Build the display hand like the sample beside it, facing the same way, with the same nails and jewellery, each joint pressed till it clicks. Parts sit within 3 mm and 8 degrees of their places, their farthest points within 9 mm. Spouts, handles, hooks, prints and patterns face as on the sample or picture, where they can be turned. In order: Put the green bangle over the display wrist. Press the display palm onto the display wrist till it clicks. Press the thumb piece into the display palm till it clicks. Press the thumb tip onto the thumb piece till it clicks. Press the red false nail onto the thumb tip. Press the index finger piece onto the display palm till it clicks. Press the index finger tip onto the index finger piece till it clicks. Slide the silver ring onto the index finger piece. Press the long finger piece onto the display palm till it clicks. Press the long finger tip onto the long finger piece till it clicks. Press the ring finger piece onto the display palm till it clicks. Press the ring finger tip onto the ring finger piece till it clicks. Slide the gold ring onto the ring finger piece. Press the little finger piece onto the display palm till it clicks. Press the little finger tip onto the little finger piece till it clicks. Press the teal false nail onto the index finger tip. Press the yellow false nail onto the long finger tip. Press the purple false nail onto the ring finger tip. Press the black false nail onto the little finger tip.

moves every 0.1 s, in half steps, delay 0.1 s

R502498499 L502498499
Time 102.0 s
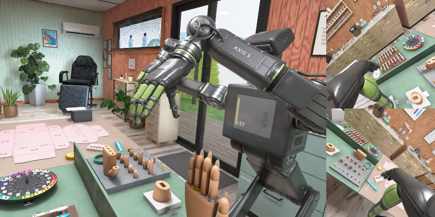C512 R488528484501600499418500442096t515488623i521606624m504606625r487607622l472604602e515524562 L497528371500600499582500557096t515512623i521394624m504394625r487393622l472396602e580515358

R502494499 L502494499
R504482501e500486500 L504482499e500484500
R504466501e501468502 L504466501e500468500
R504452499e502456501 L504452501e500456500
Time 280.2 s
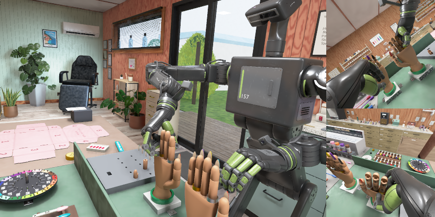C512 R504562387533586461416507446018t518524607i517569608m506544566r490541558l478540552e491510495 L541567365436574479570567523008t515464624i521442625m504442625r488442622l472440609e656533344

R501442502m500499505r500499505l501500502
R501442502m500499504r500499505l500500502
R501442502m500500503r500500502l500500502e501462502
R501444502r500500502
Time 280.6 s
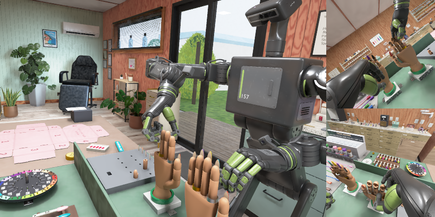C512 R503551387533586460416507446018t517524607i517570608m506543573r490540564l479539556e491505496 L541567365436574479570567523008t515464624i521442625m504442625r488442622l472440609e656533344

R501458502m500500501r500500501l501500502
R499470502
R499486502
Rl500500501
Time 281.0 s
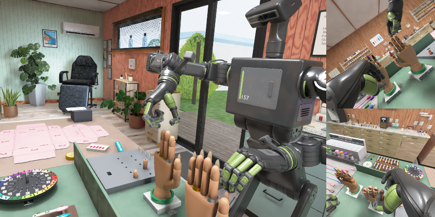C512 R504542387533586461416507446018t517524606i517570608m506544574r490540566l479539559e491499496 L542567365436574479570567523008t515464624i521442625m504442625r488442622l472440609e656534344

R501498502
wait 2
Rt500498504i499504506
Rt501489513i498514514
Rt502477517i498527515
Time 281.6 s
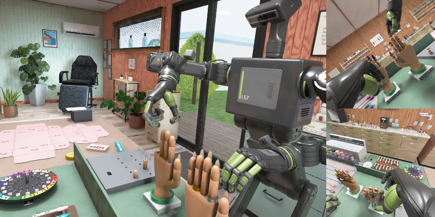C512 R504541387533586461416507446021t517522609i516573612m506543574r490540566l479539559e491499496 L541567365436574479570567523008t515464624i521442625m504442625r488442622l472440609e656534344

Rt498470511i500529508
Rt498476503i501518501
Rt498488500i501507499
Rt499495499
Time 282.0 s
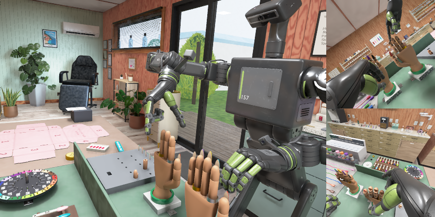C512 R503541387533586461416507446068t516491624i515605624m506543574r490540566l479539559e491499496 L541567365436574479570567523008t515464624i521442625m504442625r488442622l472440609e656534344

hold
R501496504t499509501i500494502
R498486506t500515502i500488502
R498478508501498502500i500488501
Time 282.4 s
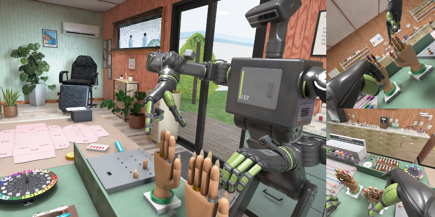C512 R503541387533586461416507446065t515492624i515602625m506543574r490540566l479539559e491499496 L541567365436574479570567523008t515464624i521442625m504442625r488442622l472440609e656534344

R496490515505496503500i500489500
R491508525507494506500t500503500i500490500
R488528536510490509500i499488500
R484540543513488514500t499501498i499489500
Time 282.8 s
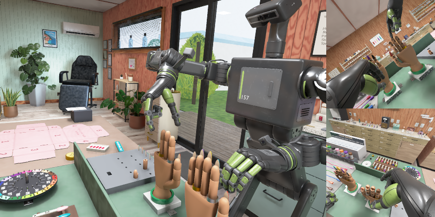C512 R502541391532588465418507443045t516505626i515586626m506543574r490540566l479539559e491498498 L541567365436574479570567523008t515464624i521442625m504442625r488442622l472440609e656534344

R483548547515488514500t500507499i500489500
R483550549515486514500t500510500i501488500e498504531
R482552551514486516500t500511500i500494500
R482550551514486516500t500511500i500494500
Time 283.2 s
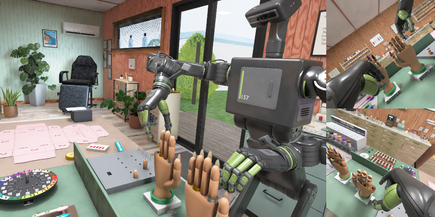C512 R498551401525594478424505436031t515512625i515571626m506543574r490540566l479539559e491500504 L541566365436574479570567523008t515464624i521442625m504442625r488442622l472440609e656533344

R484552552512486516500t500510500
R482552551512486518500t500499500
R482552551512486518500t500504499i501494498m500500499r500500499l500500499
R483552549512486516500t500505500i500500499m499500500r500501500l501500500
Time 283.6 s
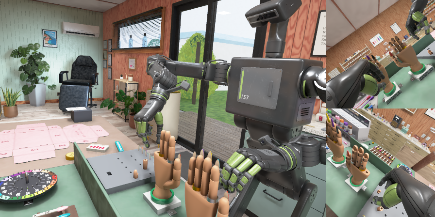C512 R493563412514598489430502428021t515519625i515568626m506543574r490540566l479539559e491503511 L541567365436574479570567523008t515464624i521442625m504442625r488442622l472440609e656533344

R485550548512488516500t500505500m499500500r500501500
R486546546510488517500t500501500i500501501m500500501r500500501l500500501e503508519
R488542536507490514500t500504499i500495500m501500499r500500499l500500499
R491538525506494510500t501508498i501490498m501500497r500500497l500500497
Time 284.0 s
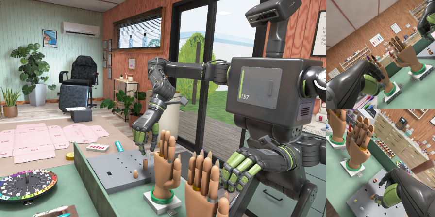C512 R489574422503600498437500422016t515524624i516567625m506543574r490540566l479539559e491506517 L541566365436574479570567523008t515464624i521442625m504442625r488442622l472440609e656533344

R496544514t499501500i499502500m500501500r500499500l500500501
R500546506t499498501m500500501r500500501l500500502
R501538502500498500500l500500502
R501524502
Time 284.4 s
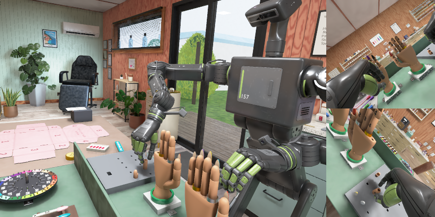C512 R488584425500600500439500421013t515527624i515566625m507544574r490540566l478539560e491510518 L541567365436574479570567523008t515464624i521442625m504442625r488442622l472440609e656533344

R502510501
R502502501
hold
hold
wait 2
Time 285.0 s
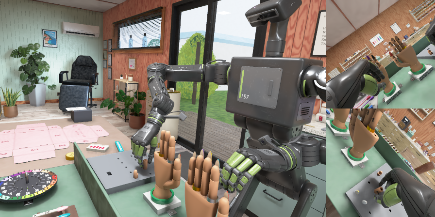C512 R488586425500600500439500420015t515526625i515567625m507544574r490540566l478539560e491512517 L541567365436574479570567523008t515464624i521442625m504442625r488442622l472440609e656533344

hold
R502498501
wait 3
Rt500506500i500496500
R499498502
Rt500506500i500495500
Rt500505500i500495500
Rt500505500i501495500
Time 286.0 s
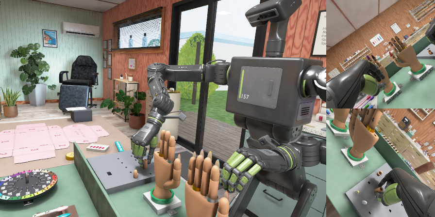C512 R488586425500600500439500420007t515531625i515563625m507543574r490540566l478539560e491512517 L541567365436574479570567523008t515464624i521442625m504442625r488442622l472440609e656533344

Rt500503500i501495500
Rt500504499i500497499
Rt501508497i501493497m500500498r500500498l501501498
Rt501512496i501489496m500500497r500500497
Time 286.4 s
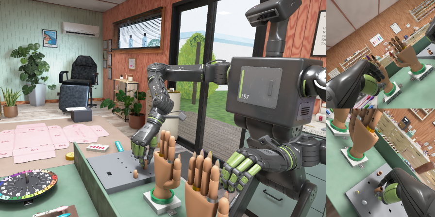C512 R488586425500600500439500420004t515533625i516560626m507543574r490540566l478539560e491512517 L541567365436574479570567523008t515464624i521442625m504442625r488442622l472440609e656533344

Ri502489496m500500497r500500497l501500497
R502490501t501512496m500500497r500500497l501500497
R502478501m500500497r500500497
R502462499m500500497r500500497l500500498
